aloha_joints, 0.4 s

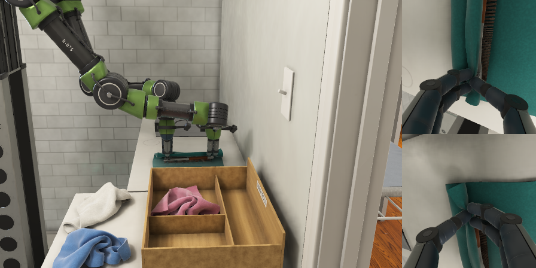R joints -2 30 52 62 -84 84, 637 -51 42, 0 36 -93, 0 -93 -36, 0, tips 0 -5 145, 12 6 146, -12 7 146. L joints -37 16 82 15 -87 127, 473 -54 44, 0 37 -93, 0 -93 -37, 0, tips 0 10 144, 12 -3 146, -12 -2 147. Torso joints 695. Base. Camera 494 -1484 602, 7 94 -32, 100 -7 1
[-0.641, 0.287, 1.427, 0.256, -1.518, 2.222, 0.00, 0.000, 0.010, 0.144, 0.012, -0.003, 0.146, -0.012, -0.002, 0.147, -0.041, 0.528, 0.901, 1.080, -1.466, 1.463, 0.00, 0.000, -0.005, 0.145, 0.012, 0.006, 0.146, -0.012, 0.007, 0.146, 0.695, 0.000, 0.000, 0.000]

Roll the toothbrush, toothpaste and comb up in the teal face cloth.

[-0.637, 0.280, 1.426, 0.276, -1.496, 2.213, 0.00, 0.000, -0.018, 0.127, 0.012, 0.020, 0.133, -0.012, 0.022, 0.132, -0.043, 0.530, 0.899, 1.054, -1.461, 1.473, 0.00, 0.000, 0.025, 0.124, 0.012, -0.016, 0.133, -0.012, -0.016, 0.133, 0.694, 0.000, 0.000, 0.000]
